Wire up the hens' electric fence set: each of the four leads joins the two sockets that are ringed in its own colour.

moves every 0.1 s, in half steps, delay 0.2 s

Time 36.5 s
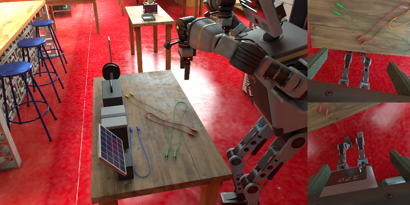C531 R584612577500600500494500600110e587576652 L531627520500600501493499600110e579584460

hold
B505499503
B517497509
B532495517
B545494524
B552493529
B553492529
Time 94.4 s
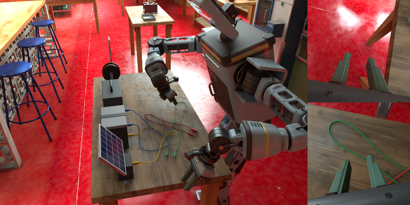C531 R526702573542586528557500418030e500636633 L524686409450586490481500598030e628630414

R544516423500570498500e502522490
R544516423500572498500
R544516423500570500500
R541516425498568500500
R536514434498562498500
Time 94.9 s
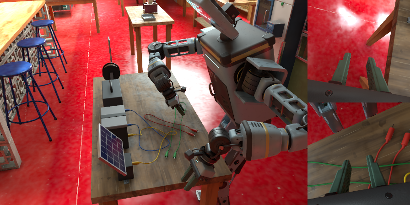C531 R538706552552586497493501400030e500642629 L524686409449586490481500598030e628630414

R529510449498550498500
R519506465500534500500
R509504485
hold
R500500502498500500500
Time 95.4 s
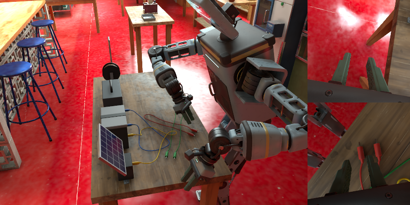C531 R547709536545585472446501416030e500646624 L524686409450586490481500598030e628630414

hold
hold
hold
R507518493
R515536487502500500500
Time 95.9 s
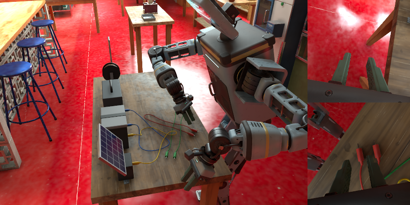C531 R547709536545585470445500417030e500646625 L524686409450586490481500598030e628630414

R517542487
R510540490
R507534495
R504528499500500502470
R502516498
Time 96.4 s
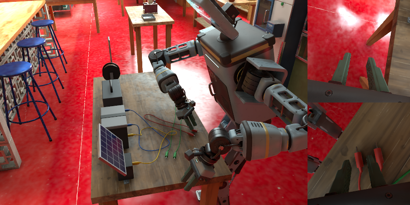C531 R550718533545585471445501417030e502651620 L524686409450586490481500598030e628630414

R500508498
hold
hold
R500470500e492478500
R495438503500496500500e487458504
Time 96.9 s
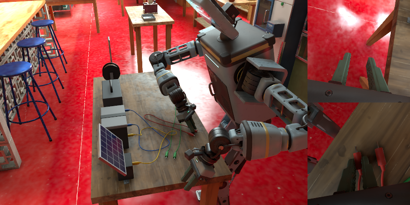C531 R551721533544585471445500417012e502653620 L524686409449586490481500598030e628630414

R482418517500478500500
R468420530500458498500
R455446540500442498500
R448472545498434498500
R446488548500432498500
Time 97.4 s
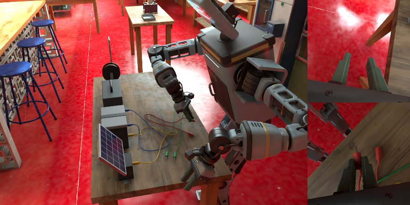C531 R545705537549585481464500407012e500643621 L524686409449586490481500598030e628630414

R443492550500430500500
R446492548500430500500
R444494548500432500500
R444496548500432500500
R444494548500430500500
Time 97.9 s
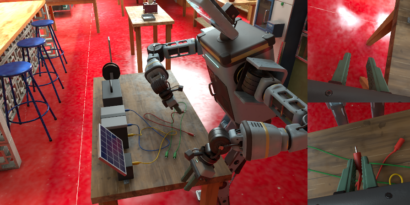C531 R530701550551585514527500404012e499640619 L524686409450586490481500598030e628630414

R442492548500430500500
R441494550500430500500e497470493
R444496548500432500500e495452493
R442494546498432500500e496448497
R442492546498432500500e500444502
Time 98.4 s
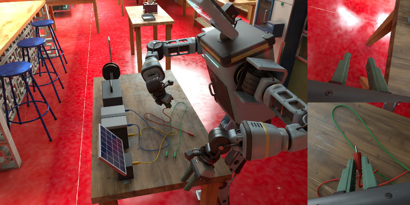C531 R515700564532585543579500439012e498634616 L524686409450586490481500598030e628630414

R442492548500432500500e502450511
R442494548500432500500e502464523
R442496546500432500500e502474533
R442494546500432500500e502474539
R442492546500432500500
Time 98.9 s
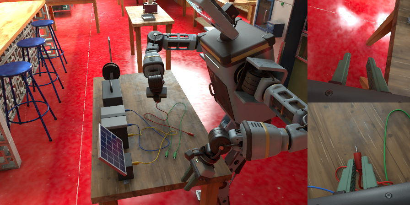C531 R499698576500585553600500499012e498621618 L524686409450586490481500598030e628630414

R442494546498432500500
R442494544498432500500e512486572
R442494544500432500500
R442494544500432500500
R442494544500432500500
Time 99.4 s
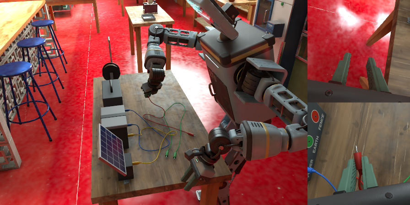C531 R483696589468585543580500559012e500615633 L524685409449586490481500598030e628631414

R442494544500430500500
R443494542500432500500
R443494542500432500500e552514600
R445492540498432500500e558524597
R449494539498436500500e557528583
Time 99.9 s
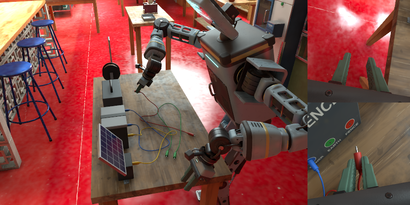C531 R467694600449585515529500596012e509612657 L524686409449586490481500598030e628631414

R457492532500448502500e546524558
R471498525502462500500e529516536
R484498511500478500500
hold
hold
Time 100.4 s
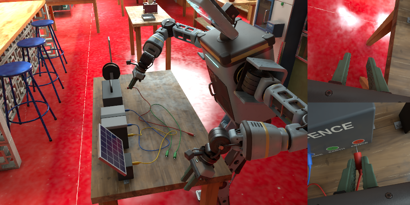C531 R456693609448585491482500598012e521618676 L524686409450586490481500598030e628630414

hold
hold
hold
R496526499
R494554501
R492568500
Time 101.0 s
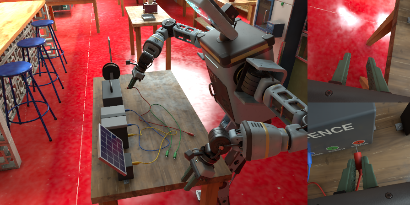C531 R455693609448585489480500598012e522618677 L524686409449586490481500598030e628631414

R490562500500500498500
R484550499
R478534498
R478516496
R480504496
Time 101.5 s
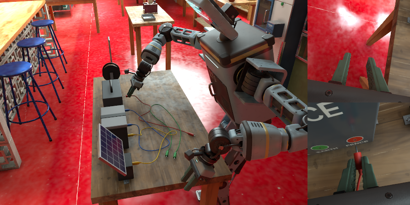C531 R452709609449586490480500598012e518625673 L524686409450586490481500598030e628631414

R484500497
R484500497e492494488
R478498496502500502500e491494486
R472498497501498504500e491498486
R467498493499498506500
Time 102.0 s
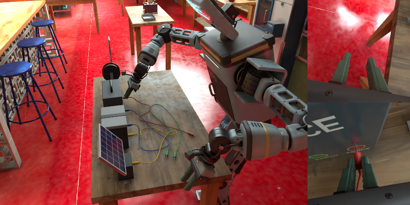C531 R448710608450586490480500598012e515625669 L524685409449586490481500598030e628631414

R461496492
R465496493
R469494494498498508500
hold
hold
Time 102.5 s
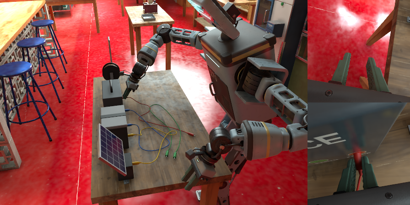C531 R445711607450586490479500598013e513625667 L524685409449586490481500598030e628630414

R482496497498500508500
R494498499499502504500
R500498500
R502500500500502502500
R502500500
hold
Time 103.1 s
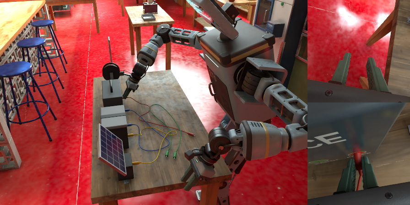C531 R445711607450586490480499598013e514625668 L524686409449586490481500598030e628630414

hold
R504500501498500500517
hold
R502498500
hold
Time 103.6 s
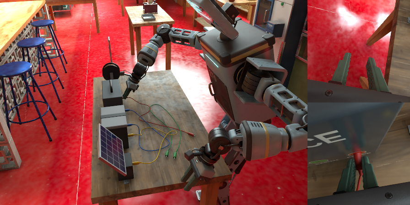C531 R446711608449586490480500598019e514625668 L524686409450586490481500598030e628630414

R510484500
R528458502
R549440491500496500500
R565440470502488500500
R569458442502480500500e504474503
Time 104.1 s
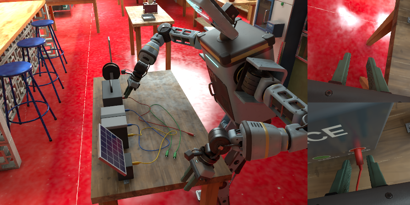C531 R449706608449585490480500598030e516624671 L524686409450586490481500598030e628630414

R563484417500476500500e481484474
R558502403500472498500
R552508400500470500500
R552514400500472500500
R554512401500472500500
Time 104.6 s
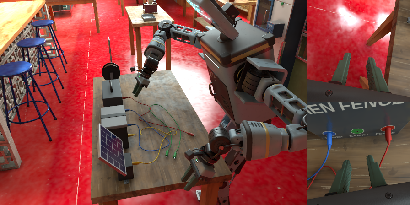C531 R466698591452585481463499593030e515619669 L524685409449586490481500598030e628630414

R552512400500470500500e463504431
R552512400500470500500e464504426
R552512400498472500500e468508426
R554512401498472500500e471510421
R552510400500472500500
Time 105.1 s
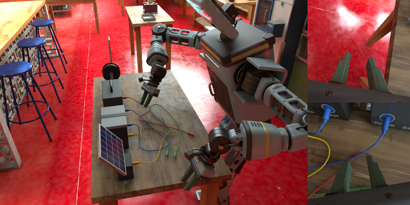C531 R480701563458585469439499579030e505621651 L524686409450586490481500598030e628630414

R552512400500472500500
R552512400500470500500
R552512400500470500500
R552512400498472500500
R554512401498472500500e502508409
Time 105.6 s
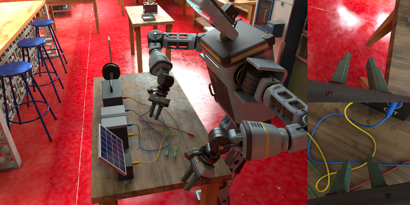C531 R495704536468585459420499560030e498624628 L524686409450586490481500598030e628631414

R554510403500472500500
R552510400500470500500
R552514402498472500500
R552512404498472500500
R545508415500476500500
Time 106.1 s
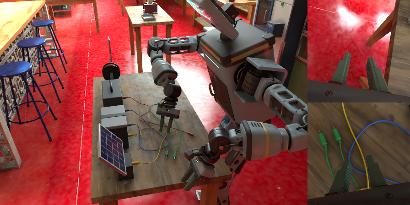C531 R510707509481585452407500537030e499627603 L524686409450586490481500598030e628630414

R535506436500482500500
R522506460498488500500
R509502484498494500500
hold
hold
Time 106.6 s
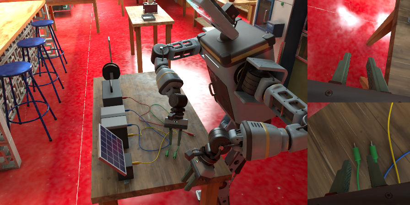C531 R521710489491585448402500518030e505630585 L524686409450586490481500598030e628630414

hold
R500500500
R500504498
R500518490
R500532482
R500538480
